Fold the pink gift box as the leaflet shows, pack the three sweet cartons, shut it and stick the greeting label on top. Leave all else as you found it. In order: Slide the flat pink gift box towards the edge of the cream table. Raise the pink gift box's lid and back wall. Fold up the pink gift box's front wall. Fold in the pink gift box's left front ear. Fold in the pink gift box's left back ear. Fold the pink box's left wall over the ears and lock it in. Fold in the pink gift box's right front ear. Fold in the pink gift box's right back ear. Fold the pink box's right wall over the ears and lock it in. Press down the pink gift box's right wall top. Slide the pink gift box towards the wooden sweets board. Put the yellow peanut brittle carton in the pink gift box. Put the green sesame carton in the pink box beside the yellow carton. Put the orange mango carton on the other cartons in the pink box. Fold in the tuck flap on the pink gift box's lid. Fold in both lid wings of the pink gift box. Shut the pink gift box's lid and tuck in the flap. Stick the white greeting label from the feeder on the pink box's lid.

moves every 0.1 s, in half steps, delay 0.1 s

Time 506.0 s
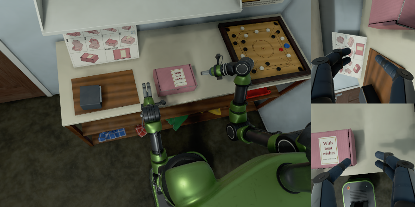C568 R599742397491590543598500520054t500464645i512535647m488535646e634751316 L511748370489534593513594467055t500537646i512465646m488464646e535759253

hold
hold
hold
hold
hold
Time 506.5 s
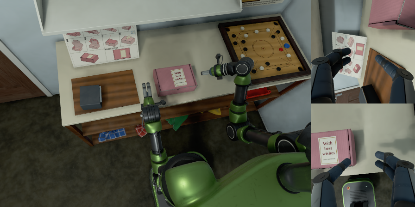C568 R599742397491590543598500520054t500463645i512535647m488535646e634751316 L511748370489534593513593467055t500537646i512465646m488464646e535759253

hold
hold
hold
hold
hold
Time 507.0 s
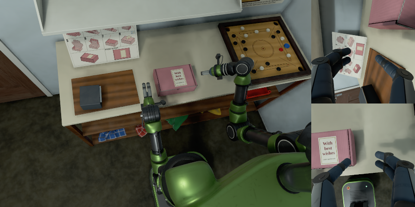C568 R599742397491590543598500520054t500463645i512535647m488535646e634751316 L511748370489534593513593467055t500537646i512465646m488464646e535759253

done
